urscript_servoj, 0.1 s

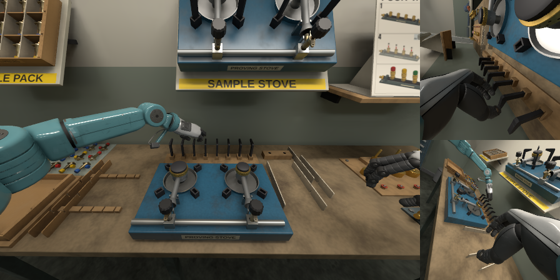R joints 111 106 -78 118 128 -64 -39, 406 -386 183, 18 20 -96, 64 72 27, 45, tips 15 17 124, 22 76 125, 4 77 125. L joints 109 26 -97 71 104 -35 -64, 724 71 115, 65 0 -76, 0 100 0, 26, tips 15 -26 124, 21 -68 125, 4 -68 125. Torso joints 184. Base. Head 0 33. Camera 213 0 437, 84 0 -54, 0 -100 0
servoj([1.9355, 1.8530, -1.3686, 2.0553, 2.2304, -1.1150, -0.6727]) # right
rq_move(135) # right
set_thumb([0.015, 0.017, 0.124]) # right
set_index([0.022, 0.076, 0.125]) # right
set_middle([0.004, 0.077, 0.125]) # right
servoj([1.9095, 0.4592, -1.6879, 1.2339, 1.8065, -0.6167, -1.1228]) # left
rq_move(185) # left
set_thumb([0.015, -0.026, 0.124]) # left
set_index([0.021, -0.068, 0.125]) # left
set_middle([0.004, -0.068, 0.125]) # left
set_torso([0.184])
set_base([0.000, 0.000, 0.0000])
set_head([0.0003, 0.5708])

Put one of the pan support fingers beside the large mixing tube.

set_thumb([0.015, 0.016, 0.124]) # right
set_middle([0.004, 0.078, 0.125]) # right
servoj([1.8952, 0.4635, -1.6917, 1.2425, 1.7938, -0.6024, -1.1183]) # left
rq_move(207) # left
set_thumb([0.015, -0.030, 0.124]) # left
set_index([0.021, -0.064, 0.125]) # left
set_middle([0.004, -0.063, 0.125]) # left
set_base([0.000, 0.000, 0.0001])
set_head([-0.0018, 0.5722])
